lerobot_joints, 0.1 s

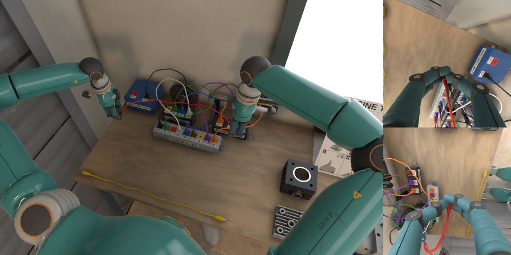R joints 147 59 -104 96 126 -78 -128, 492 -91 1070, 4 10 -99, -99 -11 -5, 0, tips 0 -5 143, 12 2 144, -12 16 147. L joints 139 93 -116 107 -75 71 53, 502 353 971, 17 -2 -99, 94 29 15, 0, tips 0 5 143, 12 -2 144, -12 -16 147. Torso joints 415. Base. Camera 5 -138 1685, 57 22 -79, 34 -94 -2
{"right_j1.pos": 146.9, "right_j2.pos": 59.4, "right_j3.pos": -104.3, "right_j4.pos": 96.0, "right_j5.pos": 125.8, "right_j6.pos": -77.8, "right_j7.pos": -127.5, "right_grip.pos": 0, "right_thumb_x.pos": 0.0, "right_thumb_y.pos": -5.0, "right_thumb_z.pos": 142.8, "right_index_x.pos": 11.5, "right_index_y.pos": 1.8, "right_index_z.pos": 143.7, "right_middle_x.pos": -11.5, "right_middle_y.pos": 15.6, "right_middle_z.pos": 147.1, "left_j1.pos": 139.2, "left_j2.pos": 92.9, "left_j3.pos": -116.2, "left_j4.pos": 107.3, "left_j5.pos": -75.4, "left_j6.pos": 71.0, "left_j7.pos": 53.4, "left_grip.pos": 0, "left_thumb_x.pos": 0.0, "left_thumb_y.pos": 5.0, "left_thumb_z.pos": 142.7, "left_index_x.pos": 11.5, "left_index_y.pos": -1.5, "left_index_z.pos": 144.0, "left_middle_x.pos": -11.5, "left_middle_y.pos": -15.6, "left_middle_z.pos": 147.2, "t1.pos": 415.2, "forward.pos": 0.0, "left.pos": 0.0, "turn_left.pos": 0.0}

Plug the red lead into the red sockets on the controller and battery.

{"right_j1.pos": 145.1, "right_j2.pos": 59.0, "right_j3.pos": -102.5, "right_j4.pos": 91.4, "right_j5.pos": 127.6, "right_j6.pos": -73.1, "right_j7.pos": -128.7, "right_grip.pos": 0, "right_thumb_x.pos": 0.0, "right_thumb_y.pos": 1.8, "right_thumb_z.pos": 139.7, "right_index_x.pos": 11.5, "right_index_y.pos": -1.5, "right_index_z.pos": 142.1, "right_middle_x.pos": -11.5, "right_middle_y.pos": 3.7, "right_middle_z.pos": 142.7, "left_j1.pos": 137.6, "left_j2.pos": 95.0, "left_j3.pos": -115.1, "left_j4.pos": 103.2, "left_j5.pos": -71.4, "left_j6.pos": 65.3, "left_j7.pos": 51.7, "left_grip.pos": 0, "left_thumb_x.pos": 0.0, "left_thumb_y.pos": -2.4, "left_thumb_z.pos": 139.4, "left_index_x.pos": 11.5, "left_index_y.pos": 2.9, "left_index_z.pos": 141.9, "left_middle_x.pos": -11.5, "left_middle_y.pos": -3.6, "left_middle_z.pos": 142.3, "t1.pos": 416.1, "forward.pos": -0.1, "left.pos": 0.0, "turn_left.pos": 0.0}
